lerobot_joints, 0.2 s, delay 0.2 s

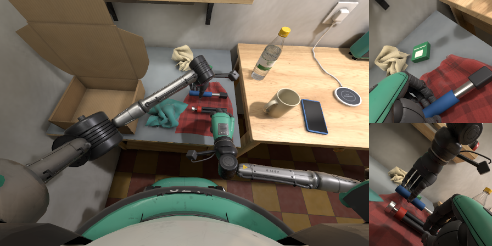R joints 28 50 -83 125 -51 -80 100, 400 -116 46, 61 -4 -79, 79 -4 61, 3, tips 15 38 124, 21 56 125, 4 56 125, -12 57 121, -28 59 110. L joints 50 4 -60 80 13 -80 53, 532 -72 45, -10 1 -100, -99 9 10, 19, tips 15 -30 125, 21 -63 125, 4 -64 125, -12 -63 121, -28 -61 109. Torso joints 230. Base. Head 0 55. Camera 130 0 541, 45 0 -89, 0 -100 0
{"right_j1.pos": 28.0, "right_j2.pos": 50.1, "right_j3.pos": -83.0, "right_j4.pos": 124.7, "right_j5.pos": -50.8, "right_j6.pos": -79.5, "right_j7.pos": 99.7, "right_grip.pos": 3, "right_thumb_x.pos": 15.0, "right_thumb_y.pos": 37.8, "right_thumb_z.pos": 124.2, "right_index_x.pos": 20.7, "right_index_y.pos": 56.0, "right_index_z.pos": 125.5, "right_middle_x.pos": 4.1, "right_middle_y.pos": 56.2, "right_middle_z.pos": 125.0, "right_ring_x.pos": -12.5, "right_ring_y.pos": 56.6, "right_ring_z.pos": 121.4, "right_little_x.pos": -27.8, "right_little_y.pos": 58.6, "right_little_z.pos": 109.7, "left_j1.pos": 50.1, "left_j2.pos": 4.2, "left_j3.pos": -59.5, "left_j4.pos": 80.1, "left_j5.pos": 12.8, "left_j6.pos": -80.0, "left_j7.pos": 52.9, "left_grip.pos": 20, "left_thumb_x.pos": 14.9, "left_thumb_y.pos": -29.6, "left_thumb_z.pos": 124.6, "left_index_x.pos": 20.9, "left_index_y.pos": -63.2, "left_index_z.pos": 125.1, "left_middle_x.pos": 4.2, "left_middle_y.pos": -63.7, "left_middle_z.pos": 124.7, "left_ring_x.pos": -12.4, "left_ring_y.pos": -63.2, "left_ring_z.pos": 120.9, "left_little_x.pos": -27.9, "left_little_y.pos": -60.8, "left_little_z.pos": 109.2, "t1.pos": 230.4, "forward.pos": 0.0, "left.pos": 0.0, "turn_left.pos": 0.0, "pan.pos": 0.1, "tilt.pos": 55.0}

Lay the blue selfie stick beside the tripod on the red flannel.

{"right_j1.pos": 28.0, "right_j2.pos": 50.1, "right_j3.pos": -83.0, "right_j4.pos": 124.7, "right_j5.pos": -50.8, "right_j6.pos": -79.5, "right_j7.pos": 99.8, "right_grip.pos": 3, "right_thumb_x.pos": 15.0, "right_thumb_y.pos": 37.8, "right_thumb_z.pos": 124.3, "right_index_x.pos": 20.7, "right_index_y.pos": 55.8, "right_index_z.pos": 125.2, "right_middle_x.pos": 4.1, "right_middle_y.pos": 56.2, "right_middle_z.pos": 125.0, "right_ring_x.pos": -12.5, "right_ring_y.pos": 56.7, "right_ring_z.pos": 121.4, "right_little_x.pos": -27.7, "right_little_y.pos": 59.5, "right_little_z.pos": 109.7, "left_j1.pos": 49.3, "left_j2.pos": 4.1, "left_j3.pos": -59.5, "left_j4.pos": 79.0, "left_j5.pos": 12.5, "left_j6.pos": -78.6, "left_j7.pos": 53.3, "left_grip.pos": 4, "left_thumb_x.pos": 16.0, "left_thumb_y.pos": -50.5, "left_thumb_z.pos": 117.6, "left_index_x.pos": 20.6, "left_index_y.pos": -50.1, "left_index_z.pos": 120.6, "left_middle_x.pos": 4.0, "left_middle_y.pos": -58.5, "left_middle_z.pos": 123.0, "left_ring_x.pos": -12.6, "left_ring_y.pos": -60.5, "left_ring_z.pos": 120.4, "left_little_x.pos": -27.8, "left_little_y.pos": -60.3, "left_little_z.pos": 109.2, "t1.pos": 230.5, "forward.pos": 0.0, "left.pos": 0.0, "turn_left.pos": 0.0, "pan.pos": 0.1, "tilt.pos": 54.9}
